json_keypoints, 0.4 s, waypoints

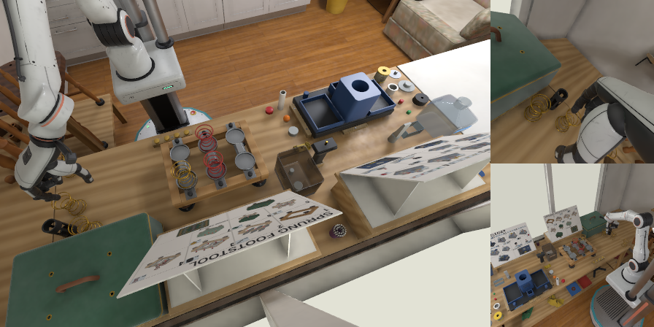R 589 -253 165, -1 0 -100, 24 -97 0, 51, tips 21 16 177, 21 116 178, 9 62 106, -14 57 94, -31 56 84. Base. Camera 1019 174 798, -44 14 -89, 35 93 -2
{"arm": {"points": [590.5, -253.1, 284.5, 580.7, -218.7, 164.5, 597.7, -288.0, 164.5], "thumb": [21.3, 16.4, 176.7], "index": [21.3, 116.0, 178.4], "middle": [9.0, 62.0, 105.6], "ring": [-13.8, 57.4, 93.7], "little": [-30.6, 55.6, 84.2]}, "base": [0.0, 0.0, 0.000]}

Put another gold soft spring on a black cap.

{"arm": {"points": [570.9, -341.2, 241.3, 561.8, -307.9, 120.9, 578.7, -377.8, 121.7], "thumb": [21.4, 16.5, 176.7], "index": [21.3, 116.2, 178.5], "middle": [9.0, 62.0, 105.7], "ring": [-13.8, 57.5, 93.5], "little": [-29.5, 56.0, 83.7]}, "base": [0.0, -0.2, 0.000]}
